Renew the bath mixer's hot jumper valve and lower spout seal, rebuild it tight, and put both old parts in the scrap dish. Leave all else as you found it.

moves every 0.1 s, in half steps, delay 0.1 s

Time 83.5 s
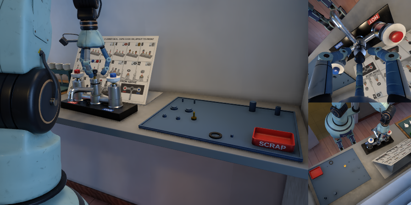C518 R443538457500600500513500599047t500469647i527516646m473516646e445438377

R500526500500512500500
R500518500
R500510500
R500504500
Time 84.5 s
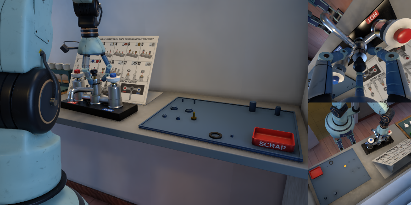C518 R443543457500600500521500598046t500469647i527515646m473515646e445439380

Rt500505500i496498500m504498500
Rt500505500i496498500m504498500
Rt500505500i496498500m504498500
Rt500500499i496498500m504498500
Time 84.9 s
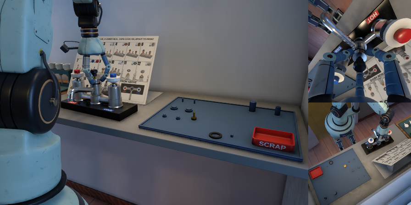C518 R443543457500600500521500598034t500476647i522513646m478513646e445439380

Rt500502499i499499499m501499499
Rt500512495i487492494m513492494
Rt500522490i476486485m524486485
Rt500528485i469482478m532482478
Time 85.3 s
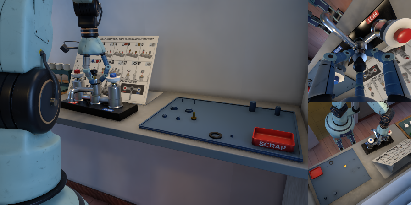C518 R443543457500600500521500598029t500478646i520511646m480511646e445439380

Rt500526486i470482479m531482479
R500498500500476500500
R500498500500434500500
R500498500502406501500
R500498500502398501500
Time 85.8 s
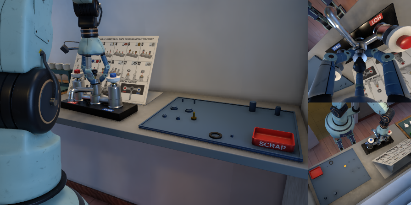C518 R443543457500600500497500600028t500478646i519511645m480511646e445439380

R500498500500394500500
R499498502500394500500
R499498502500394500500
R500498500500396500500
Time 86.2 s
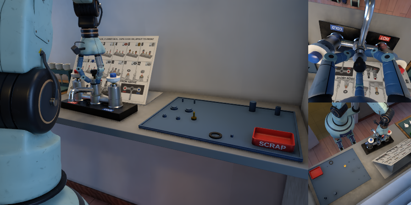C518 R443543457500600500427500569028t500478646i519511645m480511646e445439380

R499498502500396500500
R499498502500394500500
R500498500500394500500
R500498500500394500500
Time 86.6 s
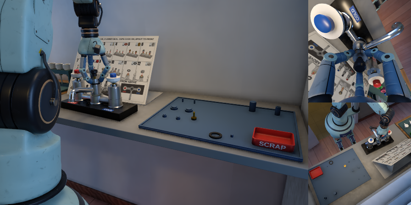C518 R443543457500600500400500496028t500478646i519511645m481511646e445439380

R498498499500396500500
R498498499500394500500
R500498500500396500500
R500498500500396500500
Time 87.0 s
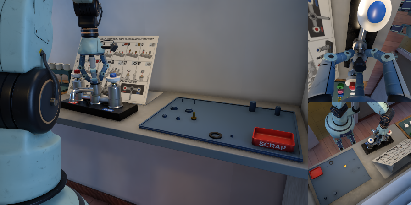C518 R443543457500600500434500425028t500478646i519511645m481511646e445439380

R498498499500420500500
R498498499500462500500
R500498500500490500500
hold
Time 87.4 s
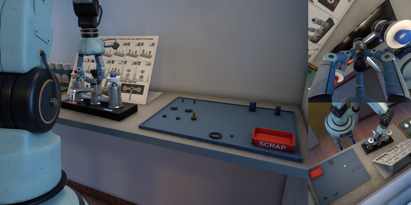C518 R443543457500600500483500401028t500478646i519511645m481511646e445439380

hold
hold
R498498499500502500500t500514494i484490492m517491492
Rt500499500i499500500m501500500
R500498500499504502500t500498500i502501500m498501500
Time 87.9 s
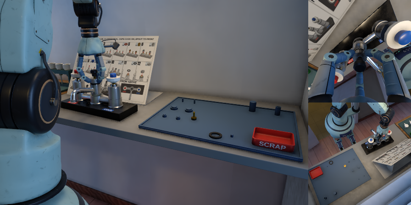C518 R443543457500600500483500401028t500478646i519511646m481511646e445439380

R500500500499510502500t500496500i503502500m496502500
R500500500500546500500t500494500i505503500m494503500
R500500500500582500500t500493500i506504500m494503500
R500500500500598500500t500495500i504503500m496502500
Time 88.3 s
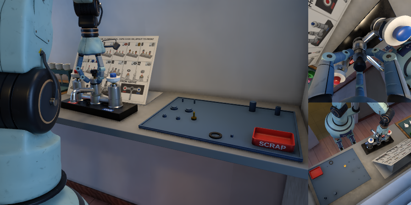C518 R443543457500600500467500405037t500474646i523513646m477513646e445439380

R500500500500602500500t500498500i502501500
R500500500500602500500
R500500500500602500500
R500500500498602499500
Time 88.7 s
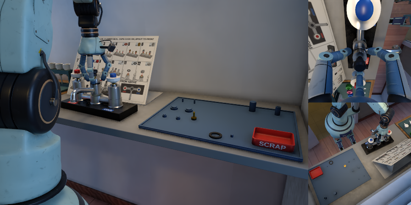C518 R443543457500600500411500454046t500469646i527515646m473515646e445439379

R500500500498602499500
R500500500500602500500
R500500500500604500500
R500500500500602500500
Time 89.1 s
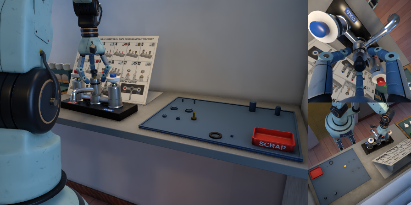C518 R443543457500600500408500539046t500469646i527515646m473515646e445439380

R500500500500602500500
R500500500500604500500
R500500500500602500500
R500500500500602500500
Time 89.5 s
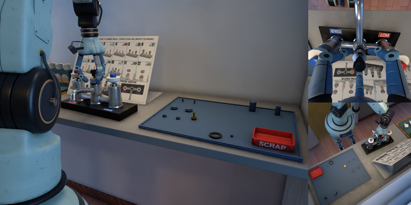C518 R443543457500600500462500592046t500469646i527515646m473515646e445439380

R500500500500604500500
R500500500500604500500
R500500500500602500500
R500500500500600500500
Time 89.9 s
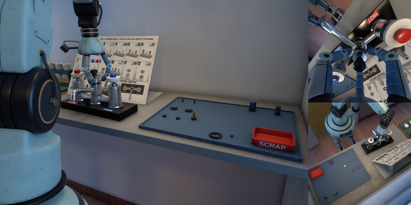C518 R443543457500600500529500596046t500469646i527515646m473515646e445439380

R500500500500604500500
R500500500500604500500
R500500500500602500500
R500500500501602498500
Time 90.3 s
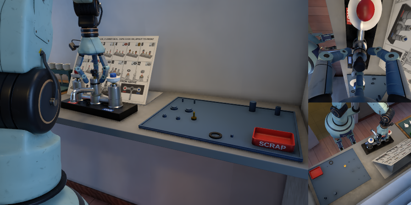C518 R443543457500600499588500548046t500469646i527515646m473515646e445439380

R500500500501602498500
R500500500500602500500
R500500500500602500500
R500500500500604500500
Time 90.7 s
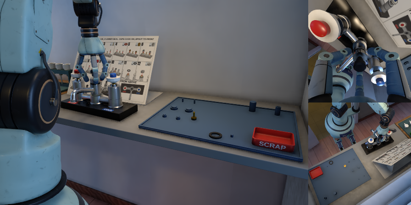C518 R443543457500600500596500473046t500469646i527515646m473515646e445439380

R500500500500602500500
R500500500500602500500
R500500500500594500500
R500500500500560500500
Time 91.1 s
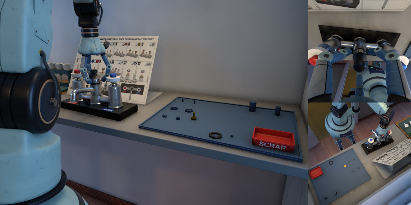C518 R443543457500600500549500413046t500469646i527515646m473515646e445439380

hold
hold
hold
Rt500505500i496498500m503498500
hold
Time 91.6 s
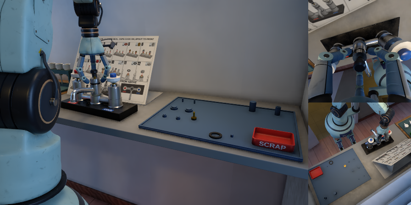C518 R443543457500600500525500403046t500469646i527515646m473515646e445439380

Rm503498500
Rt500505500i496498500m503498500
Rm503498500
Rt500504500i497498500m503498500
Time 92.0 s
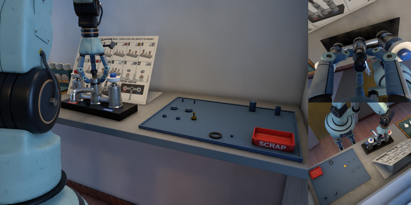C518 R443543457500600500525500403037t500474646i523513646m476513646e445439380

Rt500499500i496498500m503498500
Rt500499500i501500500m504498500
Rt500505498i495497498m504498498
Rt500514495i485492493m514492493
Rt500517493i480489490m518490490
hold
R500498500500478500500
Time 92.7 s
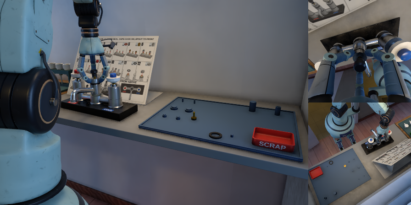C518 R443543457500600500525500403029t500478646i520512646m480511646e445439380

R500498500500436500500i482490491
R500498500500406500500
R498498499500398500500t500516493i482488490m519490490
R500498500500398500500t500518492i480486488m522489488
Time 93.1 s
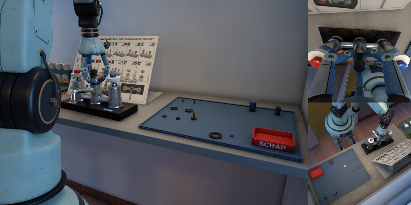C518 R443543457500600500562500421029t500478646i519512646m480511646e445439380

R500498500500396500500t500520490i477485485m524488486
R500498500500396500500i476484485m526487485
R501498498502398501500t500520490
R501498498502396501500
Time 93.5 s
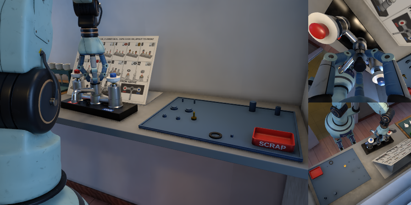C518 R443543457500600500600500497029t500478646i519512646m480511646e445439379

R500498500500396500500
R500498500498398499500
R500498500500398500500
R500498500500396500500
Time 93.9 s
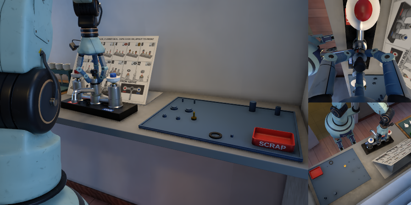C518 R443543457500600500579500561029t500478646i519512646m480511645e445439380

R500498500500396500500
R500498500500396500500
R500498500500398500500
R500498500500398500500
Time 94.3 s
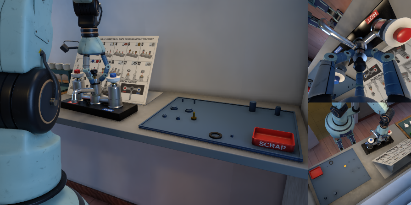C518 R443543457500600500512500599029t500478646i519512646m480511645e445439379

R499498502500398500500
R499498502500398500500
R500498500500396500500
R500498500500396500500i476485485m525488486
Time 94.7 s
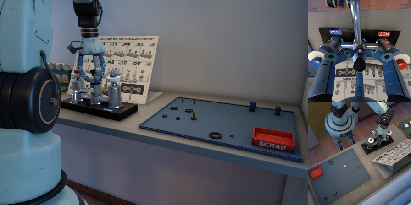C518 R443543457500600500440500580028t500478646i519512646m480511645e445439379

R499498502500398500500
R499498502500396500500
R498498499500396500500
R498498499500398500500
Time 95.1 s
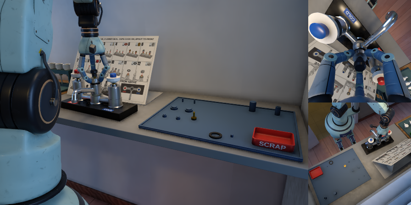C518 R443543457500600500401500513029t500478646i519512646m480511645e445439380

R498498499500396500500
R498498499500396500500
R498498499500396500500
R498498499500398500500
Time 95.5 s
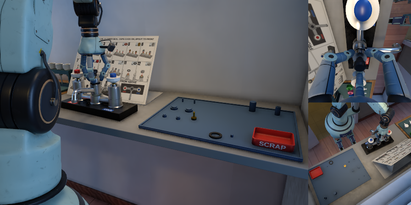C518 R443543457500600500421500439029t500478646i519512646m480511645e445439379

R498498499500396500500
R498498499500420500500
R500498500500462500500
hold
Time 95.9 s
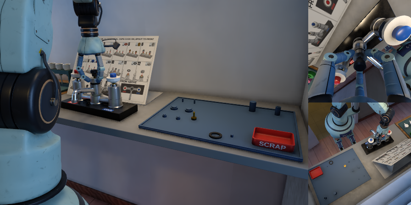C518 R443543457500600500482500402028t500478646i519512646m481511645e445439380

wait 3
R498498499
hold
R499496497
hold
hold
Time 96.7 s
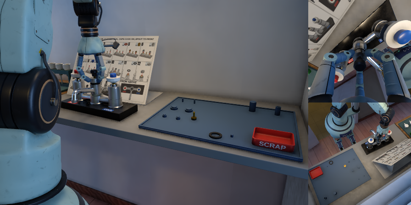C518 R443543457500600500483500401029t500478646i519511646m481511645e445439379

Rt500511495i487492493m513494494
R498498499500502500500t500499500i499500500m501500500
Rt500498500i502501500m498501500
R498498499500510500500t500496500i503502500m496502500
R500498500500546500500t500494500i505503500m494504500
R500500500500582500500t500493500i506504500
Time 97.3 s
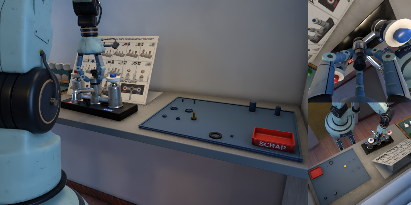C518 R443542457500600500479500402034t500475646i522512646m479512646e445439379

R500500500500598500500t500495500i504502500
R500500500500602500500t500498500
R500500500500604500500
R500500500500604500500
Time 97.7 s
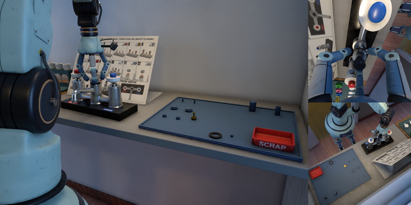C518 R443542457500600500422500437046t500469646i527515646m474516646e445439379

R500500500500602500500
R500500500500602500500
R500500500500602500500
R500500500500602500500
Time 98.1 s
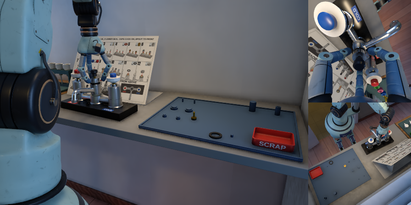C518 R443542457500600500402500521046t500469646i527515646m474516646e445439379

R500500500500602500500
R500500500500602500500
R500500500500602500500
R500500500500602500500
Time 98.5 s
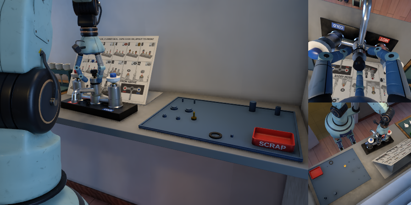C518 R443542457501600500437500577046t500469646i527515646m474516646e445439379

R500500500500602500500
R500500500502602501500
R500500500502602501500
R500500500500604500500
